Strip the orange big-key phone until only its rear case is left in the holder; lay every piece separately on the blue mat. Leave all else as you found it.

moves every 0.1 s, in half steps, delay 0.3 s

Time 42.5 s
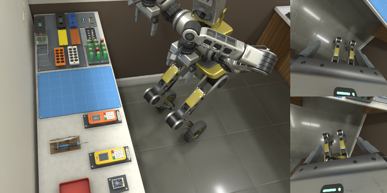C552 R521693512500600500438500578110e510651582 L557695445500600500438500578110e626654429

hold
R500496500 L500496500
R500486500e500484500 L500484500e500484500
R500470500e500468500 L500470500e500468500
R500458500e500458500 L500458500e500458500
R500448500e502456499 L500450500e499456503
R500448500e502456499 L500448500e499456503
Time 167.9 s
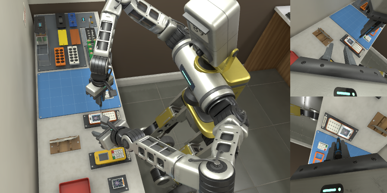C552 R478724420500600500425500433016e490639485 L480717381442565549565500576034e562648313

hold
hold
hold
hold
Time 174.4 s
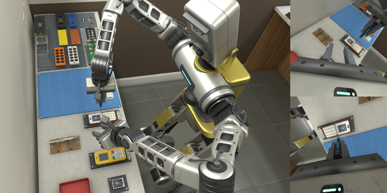C552 R478724420499600500402499480016e491637484 L480717381442565549565500576034e561648313

R500506500499500498500
R500512500499492498500
R500510500499452498500
R499504498498408501500
R497502499498386501500
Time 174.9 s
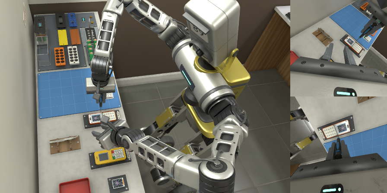C552 R478724420500600500402500481016e491637484 L480717381442565549565500576034e562648313

R497502499498382501500e490522508
R499502498498382501500
R499502498498382501500
R499502498500384500500
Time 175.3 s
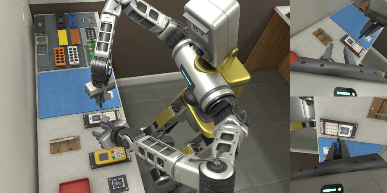C552 R478725420500600500427500432016e488642486 L480717381442565549565500576034e562648313

R499502498500384500500
R499502498498382501500e493518505
R499502498498382501500
R501502497498382501500
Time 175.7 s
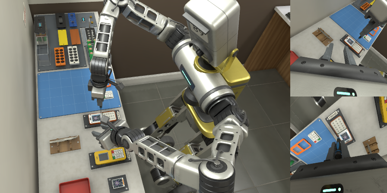C552 R478725420501600500516500401016e486648488 L480717381442565549565500576034e562648313

R502502499498384501500
R502502499498384501500e496514506
R502502499498382501500
R502502499500382500500
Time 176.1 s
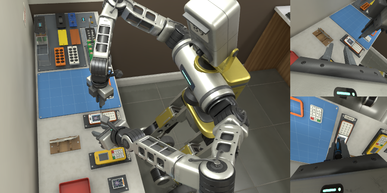C552 R478725419500600500586500449016e485651489 L480717381442565549565500576034e562648313

R502502499500382500500
R503502501498382501500e498510507
R503502501497382499500
R501502502500382500500
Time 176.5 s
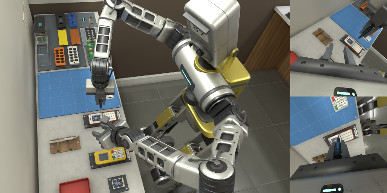C552 R479725419500600500595500533016e484655490 L480717381442565549565500576034e561648313

R501502502500384500500
R501502502500384500500e498510501
R501502502500382500500
R501502502500382500500
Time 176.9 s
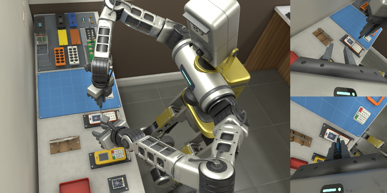C552 R479725420500600499545501589016e483657491 L480717381442565549565500576034e561648313

R499502503500382500500e498510501
R499502503500382500500
R499500503500390500500
R501496502500430500500
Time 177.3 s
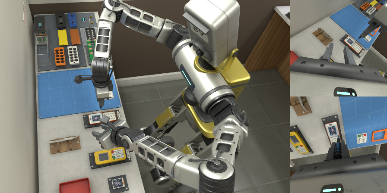C552 R479725420500600499461501592016e483659491 L480717381442565549565500576034e562648313

R500492500500482500500
R500492500500544500500e503486497
R501496497500592500500
R501498497502614499500
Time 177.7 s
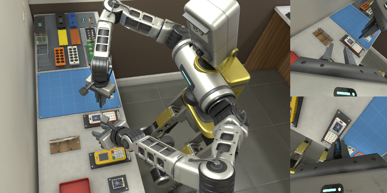C552 R479725420500600499410501543016e483661492 L480717381442565549565500576034e562648313

R502498499502616499500
R502500499500616500500e503484497
R501500497500616500500
R499498496500618500500
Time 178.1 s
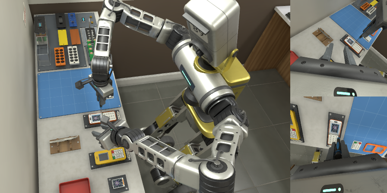C552 R479724420500600500445501584016e483659492 L480717381442565549565500576034e562648313

R499500498499618498500
R500500500499618498500e504486499
R497500499500616500500
R497498499502616499500
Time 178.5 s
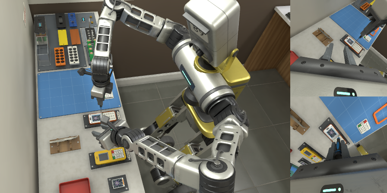C552 R479724420500600500528500596016e483656491 L480717381442565549565500576034e562648313

R500500500502618499500e504482494
R497500499500618500500
R497498499500616500500
R498498501500616500500e507482495
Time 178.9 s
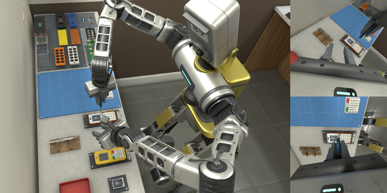C552 R479724419501600500595499530016e484652490 L480717381442565549565500576034e562648313

R498500501502618499500
R498500501502618499500
R498500501500616500500e507480495
R499500503500616500500
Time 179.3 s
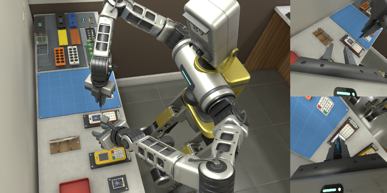C552 R478724419500600499590500456016e485650489 L480717381442565549565500576034e561648313

R501498502500616500500
R501498502500618500500e510476492
R501500502499618498500
R501500502501616497500
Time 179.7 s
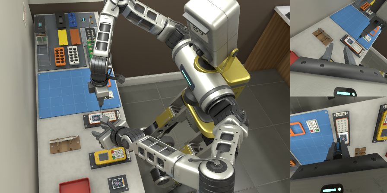C552 R478724420500600499525499403016e487646488 L480717381442565549565500576034e562648313

R501500502502616499500e514472486
R503498501502618499500
R503498501500610500500
R501500502500568500500
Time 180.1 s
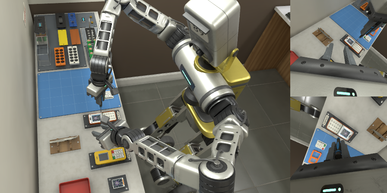C552 R478724420501600499442500419016e488641486 L480717381442565549565500576034e561648313

R500500500500524500500
hold
R500500500500500500500
R500500500
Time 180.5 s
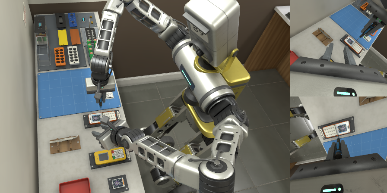C552 R478724420500600499402500479016e491636484 L480717381442565549565500576034e562648313

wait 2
R500508500
R502514499502492499500
R500510500502452499500
R499502498500410500500
R498502501498388501500
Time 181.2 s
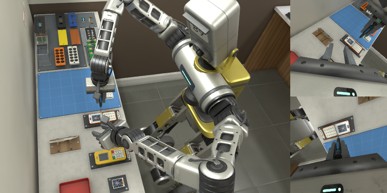C552 R478724420500600499402500479016e491636483 L480717381442565549565500576034e562648313

R499502498500384500500
R499502498500384500500e490522508
R499502498500382500500
R499502498499382498500
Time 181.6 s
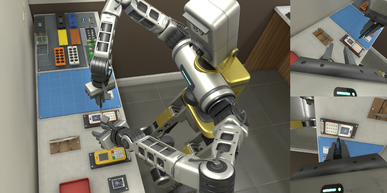C552 R478725420500600500428500431016e489640485 L480717381442565549565500576034e562648313

R499502498499384498500e492520507
R502502499499384498500
R502502499498384501500
R502502499499384498500
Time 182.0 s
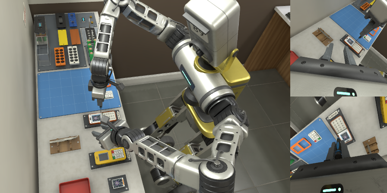C552 R478725420500600501506501400016e487645487 L480717381442565549565500576034e562648313

R502502499499384498500e494516507
R502502499500382500500
R502502499500382500500
R502502499499384498500
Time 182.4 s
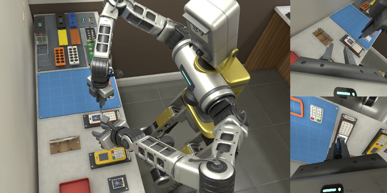C552 R478725419500600500580500440016e485650488 L480717381442565549565500576034e562648313

R502502499499384498500e497512503
R503502501497384499500
R503502501499384498500
R501502502499384498500
